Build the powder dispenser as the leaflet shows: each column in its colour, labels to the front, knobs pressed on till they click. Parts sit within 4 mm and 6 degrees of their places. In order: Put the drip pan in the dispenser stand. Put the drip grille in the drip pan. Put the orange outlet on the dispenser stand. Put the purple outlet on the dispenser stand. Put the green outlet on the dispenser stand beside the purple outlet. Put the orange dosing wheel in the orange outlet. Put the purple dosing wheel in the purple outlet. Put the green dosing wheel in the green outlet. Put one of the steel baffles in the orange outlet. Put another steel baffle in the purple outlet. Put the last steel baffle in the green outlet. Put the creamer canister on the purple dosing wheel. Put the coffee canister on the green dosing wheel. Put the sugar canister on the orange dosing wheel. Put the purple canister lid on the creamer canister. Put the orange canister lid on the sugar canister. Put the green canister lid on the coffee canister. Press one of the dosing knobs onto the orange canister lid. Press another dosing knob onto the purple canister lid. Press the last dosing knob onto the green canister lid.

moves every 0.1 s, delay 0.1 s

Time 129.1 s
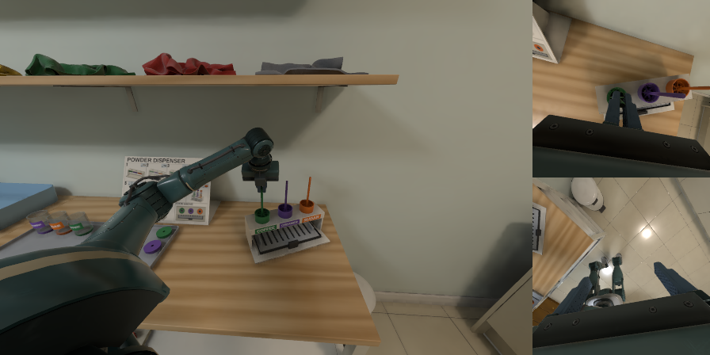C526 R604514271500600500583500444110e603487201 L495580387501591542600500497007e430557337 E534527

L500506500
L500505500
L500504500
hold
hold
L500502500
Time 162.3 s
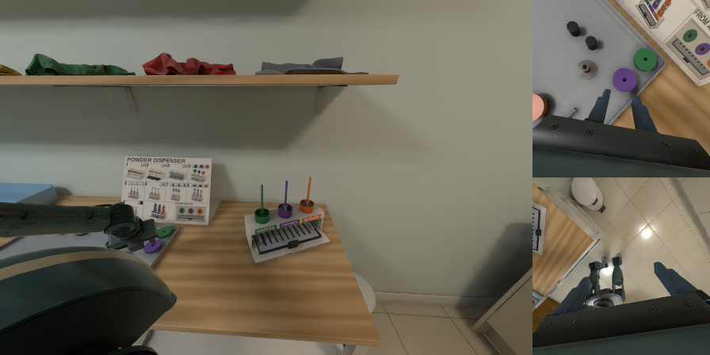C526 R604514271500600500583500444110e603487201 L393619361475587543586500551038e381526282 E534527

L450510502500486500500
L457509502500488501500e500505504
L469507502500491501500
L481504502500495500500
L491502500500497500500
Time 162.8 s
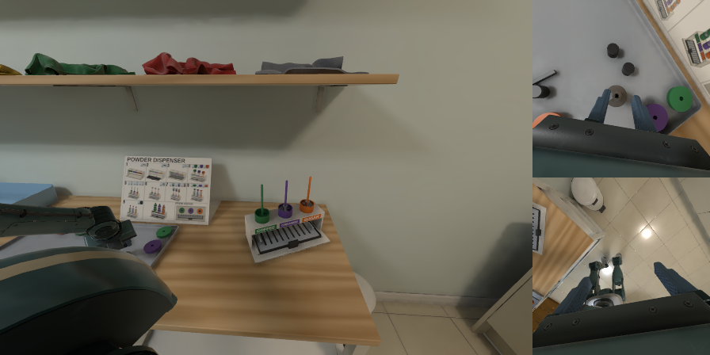C526 R604514271500600500583500444110e603487201 L371623362466587537573500568038e381527284 E534527

L497500500
hold
hold
hold
L501511500
L501520500
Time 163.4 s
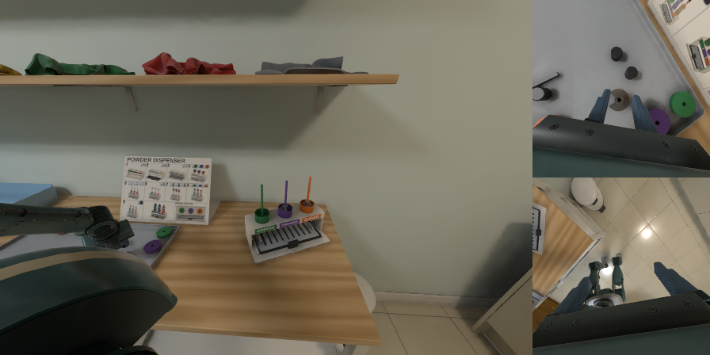C526 R604514271500600500583500444110e603487201 L369623362465587536572500569038e381528285 E534527

L500522500
L499517500
L500510500
hold
hold
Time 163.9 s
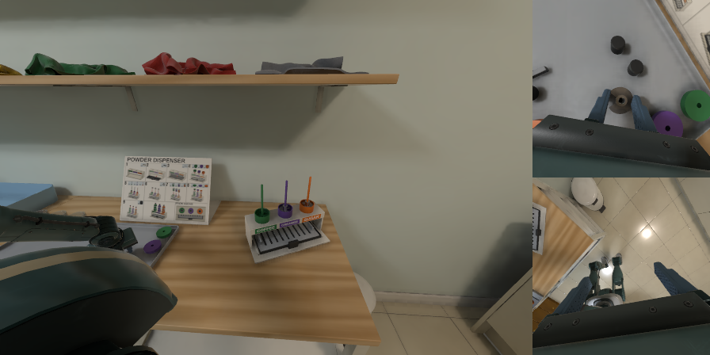C526 R604514271500600500583500444110e603487201 L370632362465587536572500569038e382531290 E534527

L500499500500501500471
hold
L500500500500500500500
hold
hold
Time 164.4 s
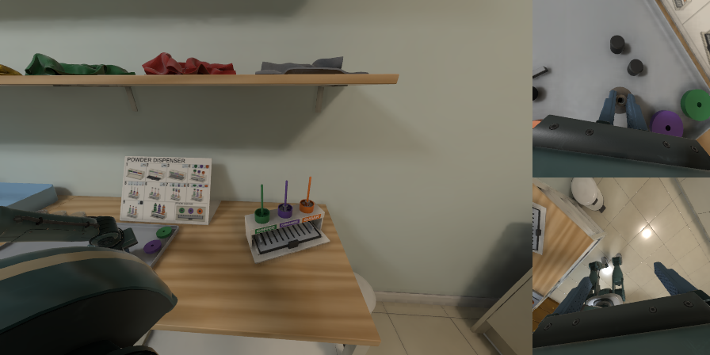C526 R604514271500600500583500444110e603487201 L370632362466587536573500569018e382531289 E534527

hold
L500499500
L500495500
L500489500
L500482500
L500478500e497493486
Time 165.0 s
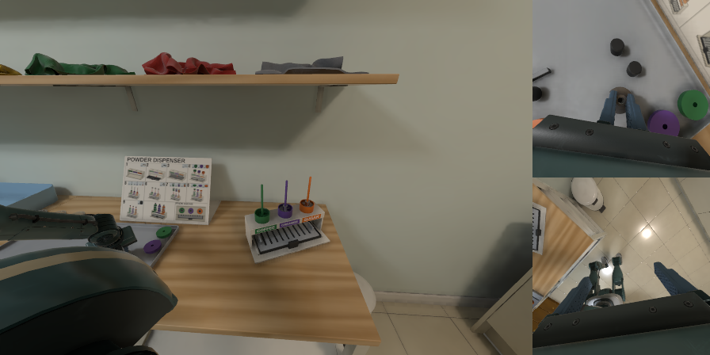C526 R604514271500600500583500444110e603487201 L370629362466587536572500569017e382530288 E534527

L500483499
L500491500
hold
hold
hold
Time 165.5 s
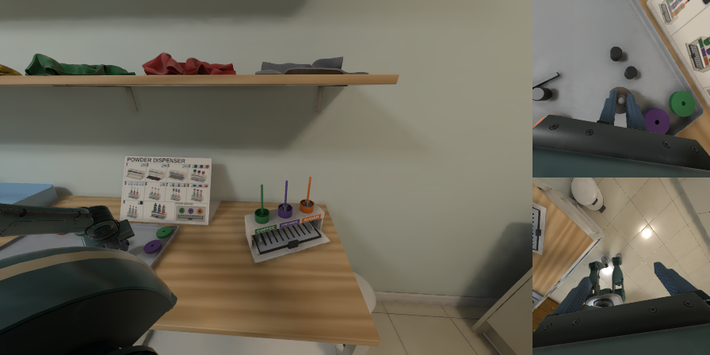C526 R604514271500600500583500444110e603487201 L370623362466587536572500569017e381528284 E534527

L513493506
L527485512
L539479517
L544477518
L548476518
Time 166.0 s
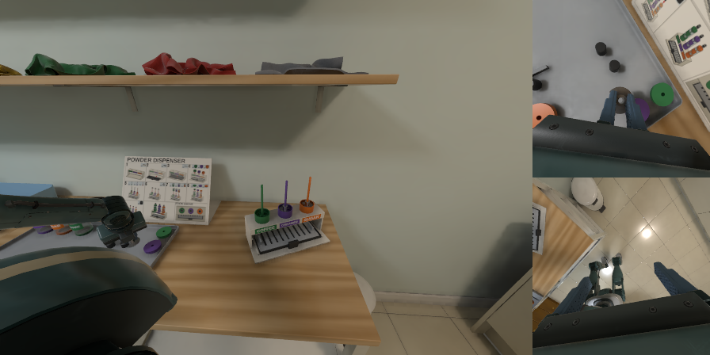C526 R604514271500600500583500444110e603487201 L381617368465587536572500569017e382528286 E534527

L549476517
L549475516e505514519
L549475515e506517521
L550475514500502500500
L550475512500506500500
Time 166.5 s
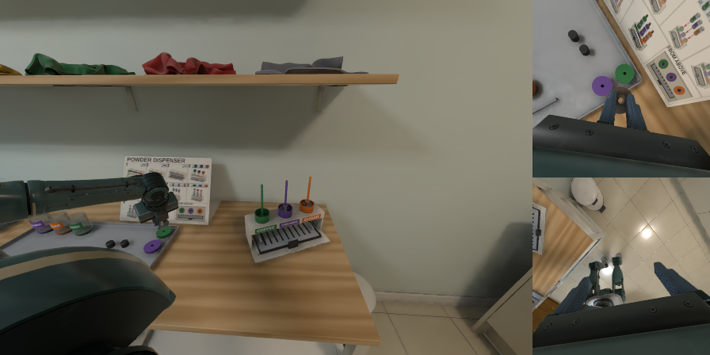C526 R604514271500600500583500444110e603487201 L407604376465586536573500569017e384534295 E534527

L551476511499511500500
L552475510500514500500
L553475509500516500500
L552475507500517500500
L553476505500517500500
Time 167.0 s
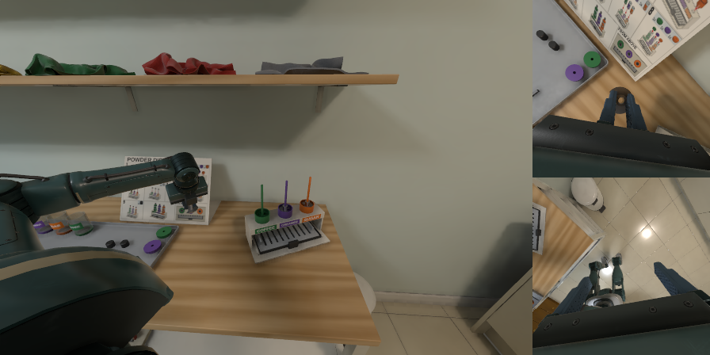C526 R604514271500600500583500444110e603487201 L434591382474587543586501551017e390541308 E534527

L553475504500517500500
L553475502500517500500
L553475501500516500500
L553476499500516500500
L552476499500516499500e530501525
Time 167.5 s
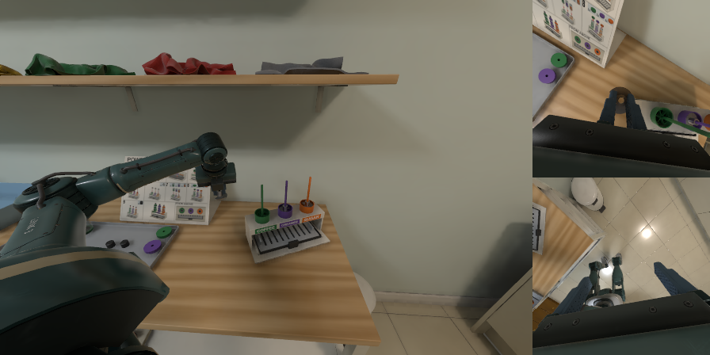C526 R604514271500600500583500444110e603487201 L462577383488587548597501523017e401546321 E534527

L549477497500516499500e528500521
L543479496501514500500e526500518
L533485496500510500500
L523490498500507500500
L511494499
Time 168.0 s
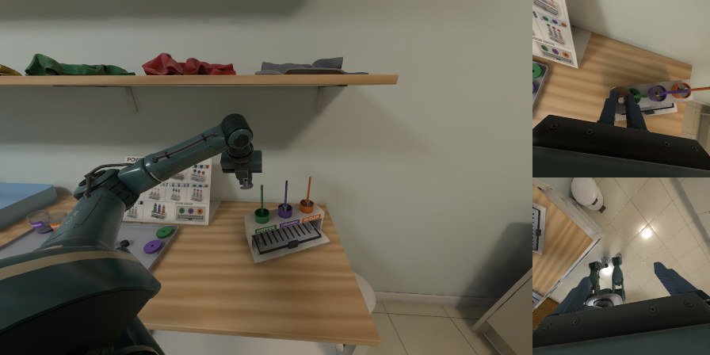C526 R604514271500600500583500444110e603487201 L483567381500587550600500500017e416547332 E534527

L503498499
L500500500
hold
hold
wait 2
L510500505
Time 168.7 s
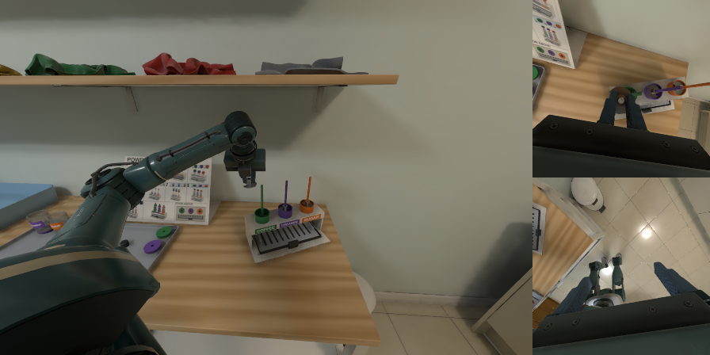C526 R604514271500600500583500444110e603487201 L485566381501587550600500498017e418547333 E534527

L519501510
L524501512
L521501511
L514504507
L507507503
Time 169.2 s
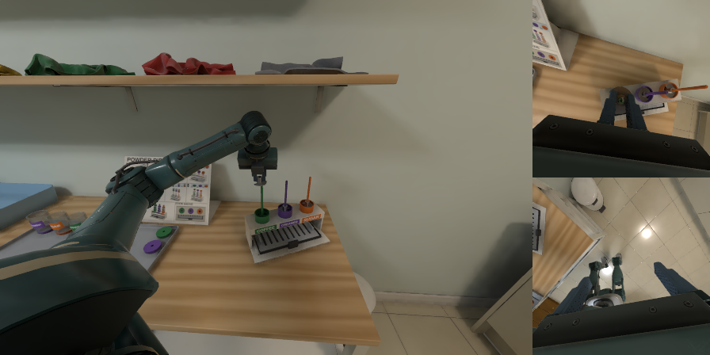C526 R604514271500600500583500444110e603487201 L494567386501587550600500498017e427548337 E534527

L503507501
L500506500
L500506500
L500507500
hold
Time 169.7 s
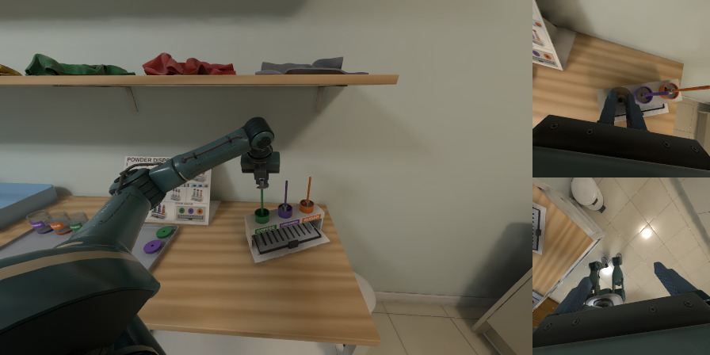C526 R604514271500600500583500444110e603487201 L495571386501587550600500498017e428549337 E534527

hold
hold
L500512500
L500526500
L500538500
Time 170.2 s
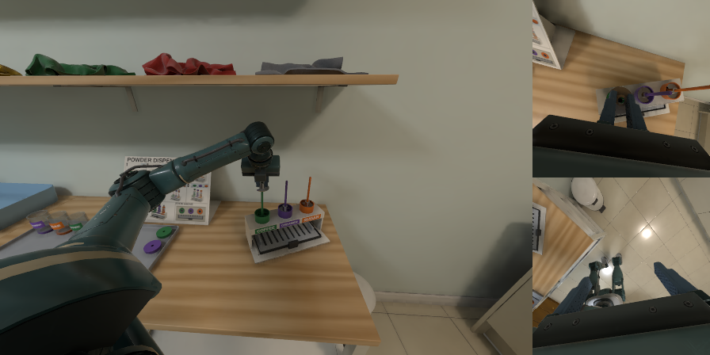C526 R604514271500600500583500444110e603487201 L496575386501587550600500498017e427550337 E534527

L499542500
L499540500
L500535500
L500527500
L500519500
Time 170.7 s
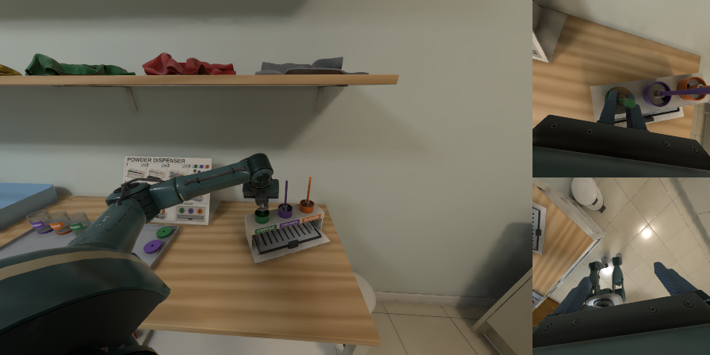C526 R604514271500600500583500444110e603487201 L495594386501587550600500498017e424557335 E534527

L500513500
L500510500
L500508500
L500507500
L500506500
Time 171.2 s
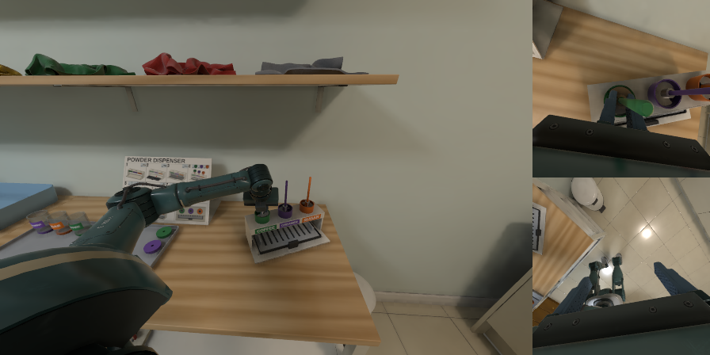C526 R604514271500600500583500444110e603487201 L495601386501587550600500498017e424559334 E534527

L500506500
L500506500
L500505500
L500505500
L500505500500500500500
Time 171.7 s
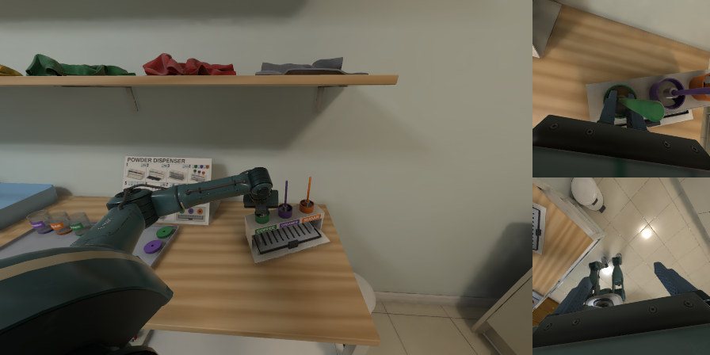C526 R604514271500600500583500444110e603487201 L495603387501586550600500498017e424560334 E534527

hold
hold
L500503500
L500501500499500500510
L500500500499500500507
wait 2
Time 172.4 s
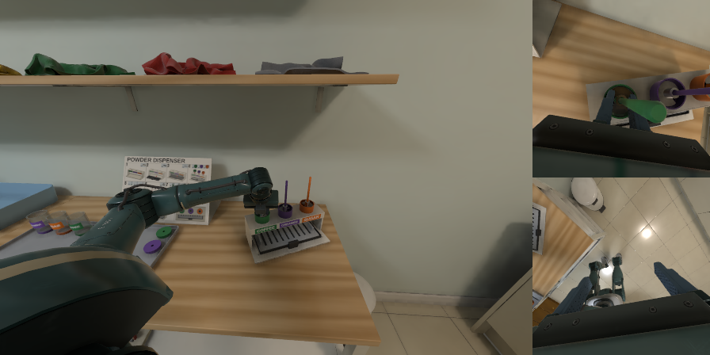C526 R604514271500600500583500444110e603487201 L495603386501587550600500498024e424560334 E534527

L500498499
L500490496
L499482492
L497482489
L494489485500501500500
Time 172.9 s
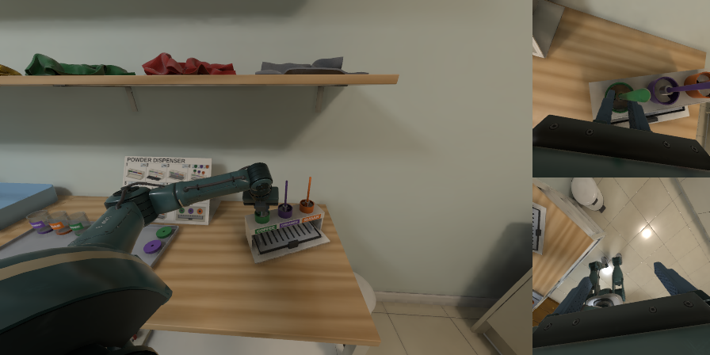C526 R604514271500600500583500444110e603487201 L495598384501587550600500498024e423559334 E534527

L487496479
L479501473501501500500
L471503473501501500500
L466503476
L461503485500501500500
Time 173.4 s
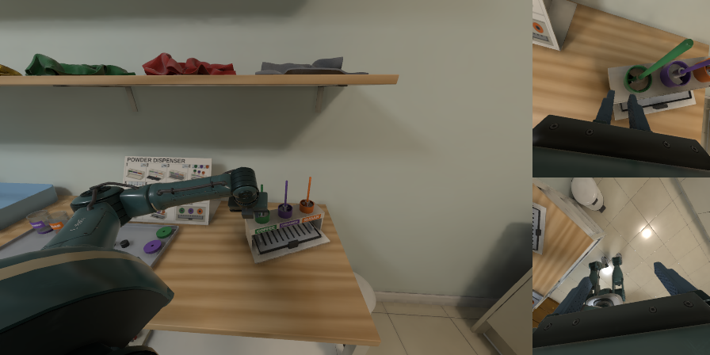C526 R604514271500600500583500444110e603487201 L485596372502586551600500496024e413555329 E534527

L459503494500502500500
L460502502
L464502507501501500500
L473501509501501500500
L481501507
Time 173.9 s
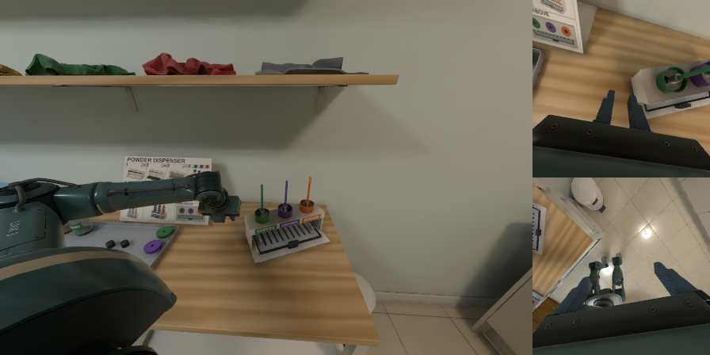C526 R604514271500600500583500444110e603487201 L465598371503585552600500494024e395545315 E534527

L490501505
L497501502
hold
hold
B499501500
B497503498
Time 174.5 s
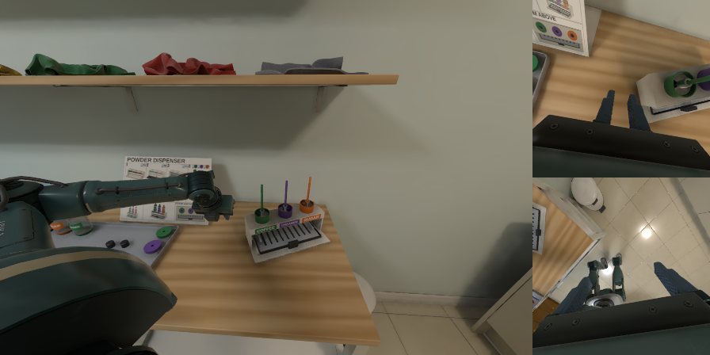C526 R604514271500600500583500444110e603487201 L462598373504585552600500493024e393543311 E534527

B494507495
B491511492
B487514490
B484518488
B481521486
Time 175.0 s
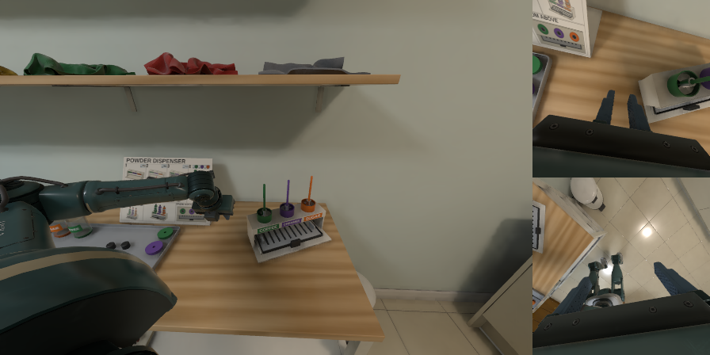C526 R604514271500600500583500444110e604487201 L462598373503585552600500493024e393543311 E534527

B478524484
B475527482
B473530480
B471533478
B470535477
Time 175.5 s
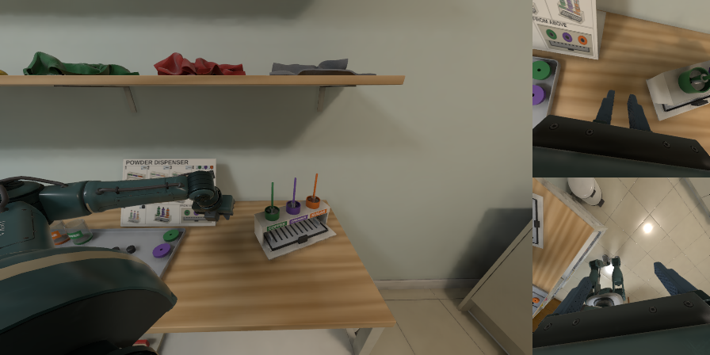C526 R604514271500600500583500444110e605487202 L462598373503585552600500493024e394543311 E534527

B468537476
B467538475
B465540474
B464541473
B464541472
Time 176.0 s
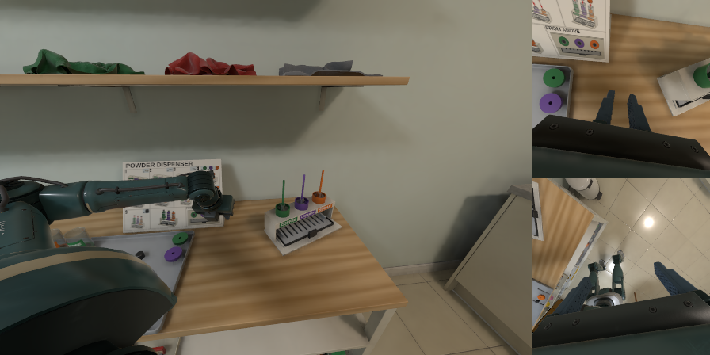C526 R604514271500600500583500444110e606487202 L462598373503585552600500493024e395543311 E534527

B464541472
B464541472
B464541473
B465541474
B466539474
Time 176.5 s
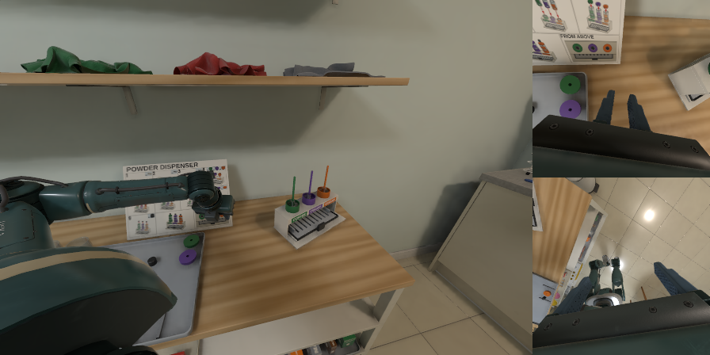C526 R604514271500600500583500444110e606487202 L462598373504585552600500493024e395543311 E534527

B467537475
B468535476
B470534478
B473532479
B475529481
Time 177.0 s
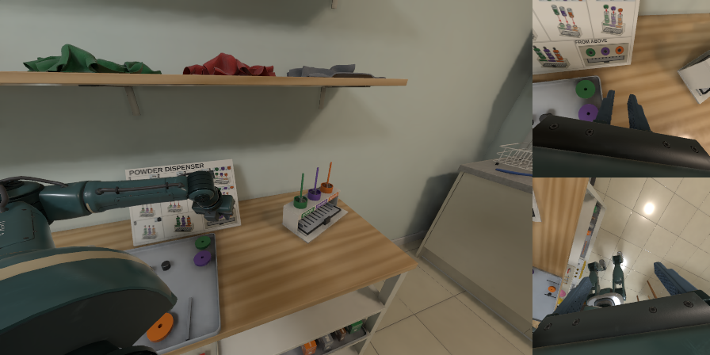C526 R604514271500600500583500444110e606487202 L462598373504585552600500493024e394543311 E534527

B477526483
B479522485
B483519487
B486516489
B489513491
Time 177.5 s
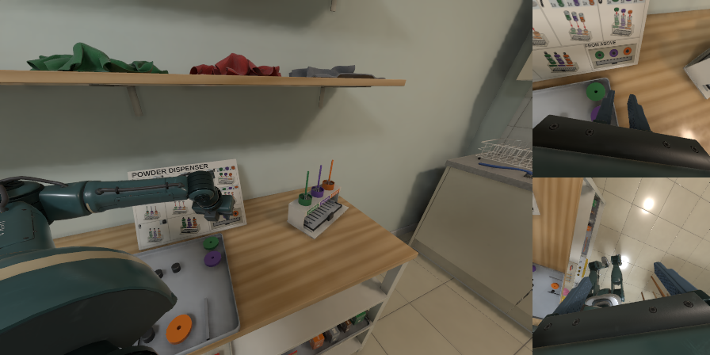C526 R604514271500600500583500444110e604487201 L462598373504585552600500493024e394543311 E534527

B492509494
B495505497
hold
hold
hold
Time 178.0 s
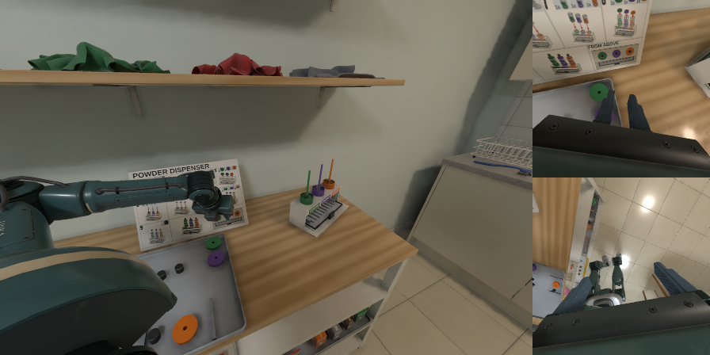C526 R604514271500600500583500444110e603487201 L462598373504585552600500493024e393543311 E534527

hold
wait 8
Le500499500
Le500499500
Le500500500
L501500500e500501500
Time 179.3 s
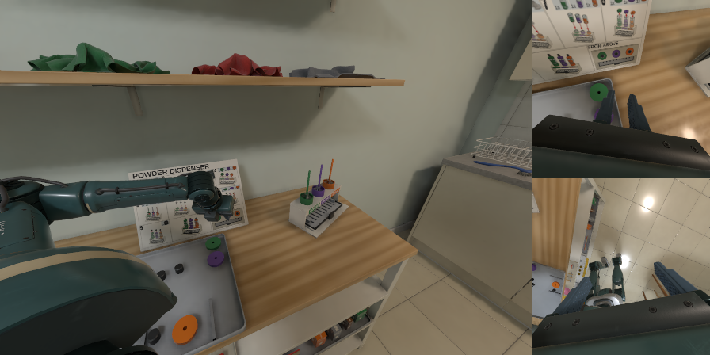C526 R604515271500600500583500445110e603487201 L462598373504585552600500493024e393543311 E534527

Le500500500
Le500500500
Le500500500
Le500500500
Le500500500
Le500500500
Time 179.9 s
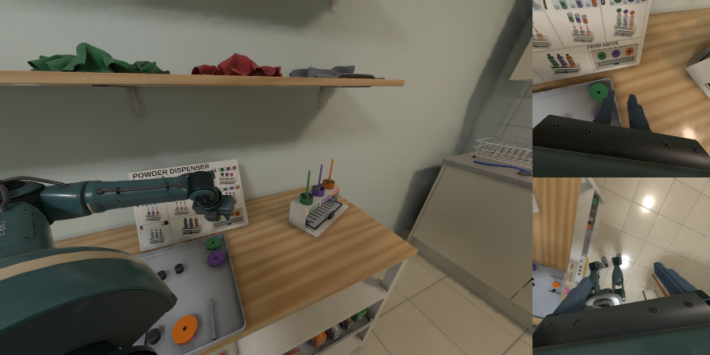C526 R604515271500600500583500444110e603487201 L462598373504585552600500493024e393543311 E534527

Le500500500
Le500500500
Le500500500
L501500500e500500500
Le500500500
Le500500500
Le499500499
Le499500499
Le499500499
Le499500499
Le499499499
Le499499499
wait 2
L489501490500501500500
L477502480501501500540
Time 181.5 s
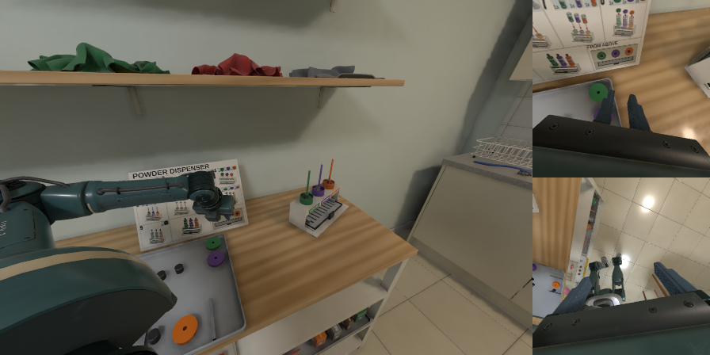C526 R604515271500600500583500444110e603487201 L462598373504585552600500493024e393543312 E534527

L466502471501501500540
L461502467501502500540
L457503466500502500540
L456504468500502500500e488465443
L455504470501502500500e494468442
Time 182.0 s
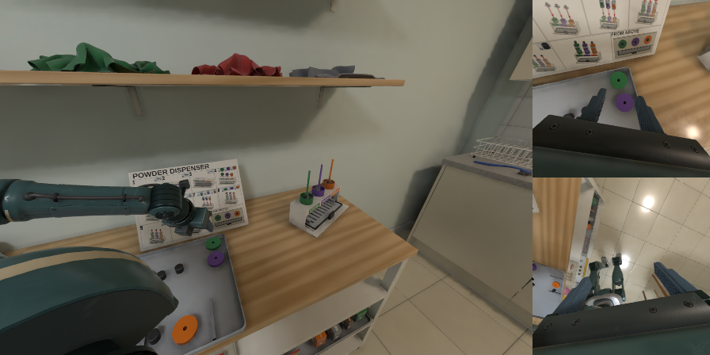C526 R604515271500600500583500444110e603487201 L445599359505585553600500490057e383527290 E534527

L454503471501502500500e500469443
L452503472e506469448
L452503474500502500500e512469456
L450504477
L450504479501502500500
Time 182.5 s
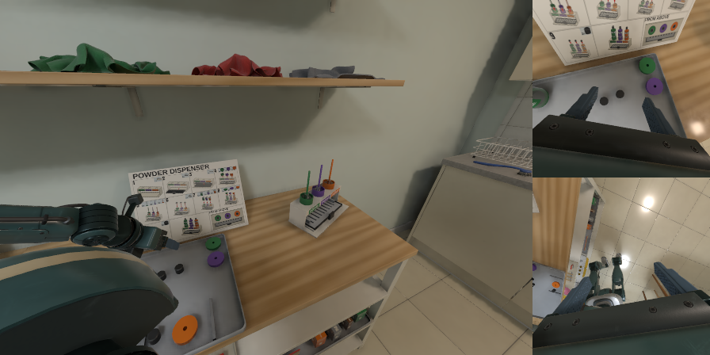C526 R604515271500600500583500444110e603487201 L421601344507584554599500487079e384511263 E534527

L449503481
L448502483501502501500
L447502486501502501500
L448503488501502500500
L448503489501502499500
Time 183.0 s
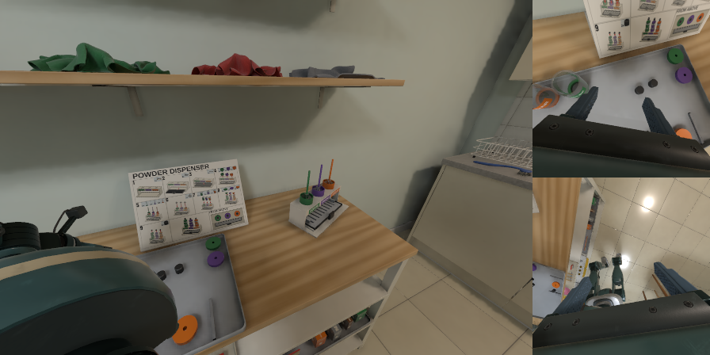C526 R604515271500600500583500444110e603487201 L394602333508583554599501484079e397491267 E534527

L447503491501502500500
L446503493501502500500e492513521
L446504495501502500500
L446504497
L446503500501502500500
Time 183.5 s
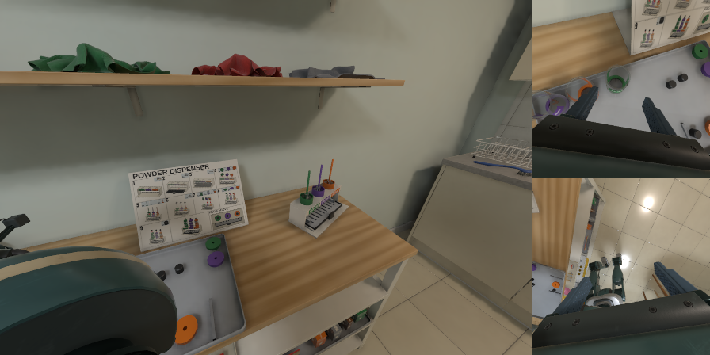C526 R604515271500600500583500444110e603487201 L366604329511583555598500480079e396495280 E534527

L445503501
L446503503501501500500
L450503504501501500500
L456502505e487538513
L466502505500501501500
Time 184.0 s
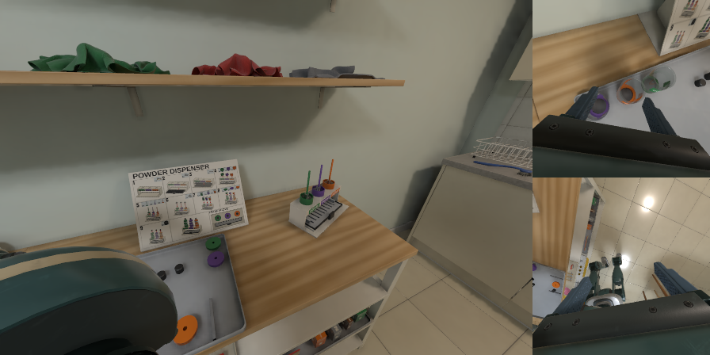C526 R604515271500600500583500444110e603487201 L338606329514582556597499477079e387512286 E534527

L477501504
L488500502501500501500
hold
hold
hold
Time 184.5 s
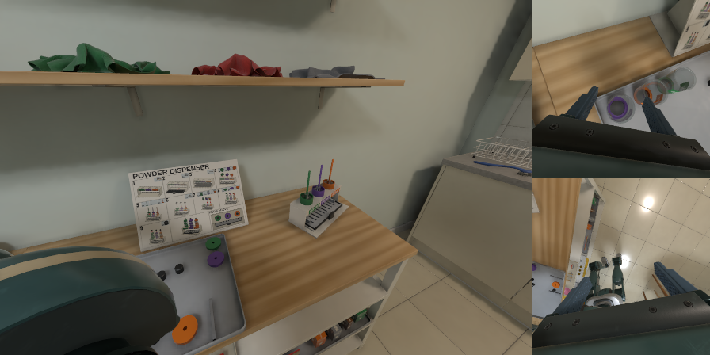C526 R604515271500600500583500444110e603487201 L328607331514582556597500476079e384523289 E534527

hold
L502509495
L504518491
L504526492
L501527496e493516488
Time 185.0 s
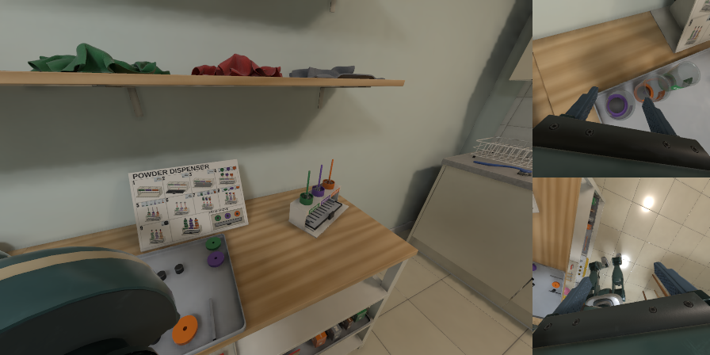C526 R604515271500600500583500444110e603487201 L329611328514582556597500476079e383524288 E534527

L500525499e490517477
L499519499e491514473
L499510499e495509485
Le499503496
L500501499
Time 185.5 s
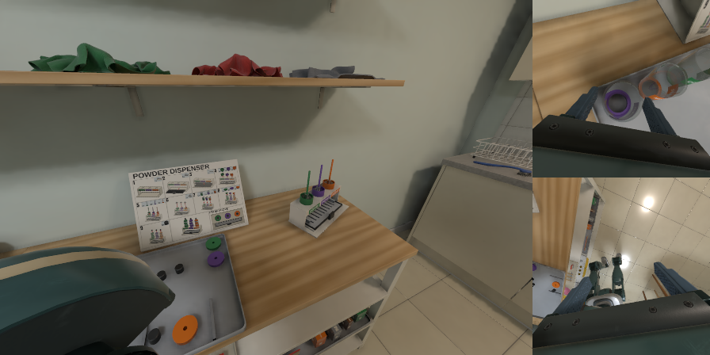C526 R604515271500600500583500444110e603487201 L329621328514581556597500476079e380531280 E534527

L501500500499500500475
L500500500
hold
hold
hold
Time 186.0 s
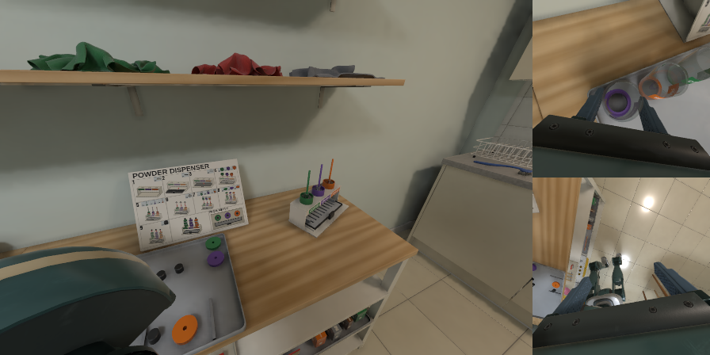C526 R604514271500600500583500444110e603487201 L329620328514582556597500476057e380531280 E534527

hold
L500499500
L500494500500500500496
L500488500
L500482500
L500478500
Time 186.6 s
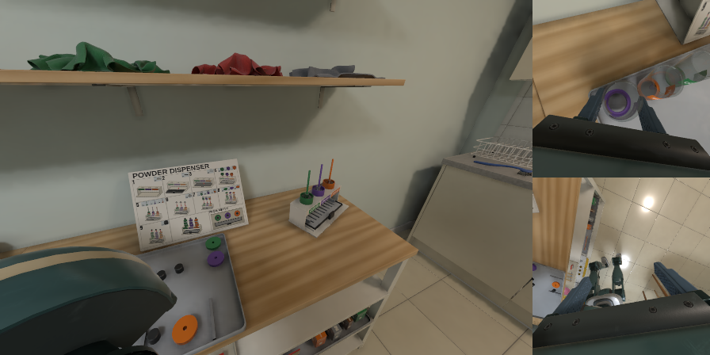C526 R604514271500600500583500444110e603487201 L329617328513582555597500476057e380529280 E534527

L501483500
L500490500
hold
hold
hold
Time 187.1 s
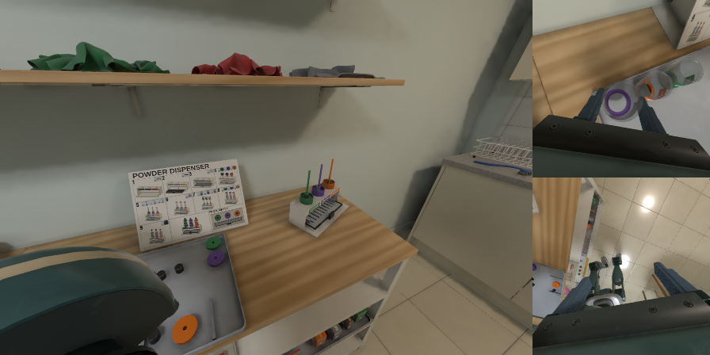C526 R604514271500600500583500444110e603487201 L329611328514582556597500476057e381524279 E534527

L498495514
L496489529500499500500
L498486543500498500500
L501485549
L509484551501498500500
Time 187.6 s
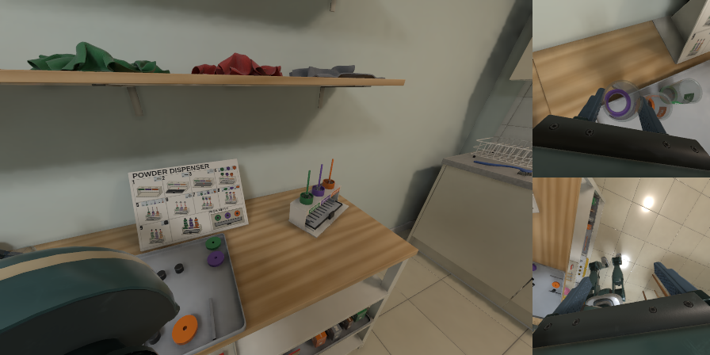C526 R604514271500600500583500444110e603487201 L328607341513582555597500478057e382525285 E534527

L516483549501497500500
L527482542500497500500
L535482536500498500500
L543481528501498500500
L549482521501498500500
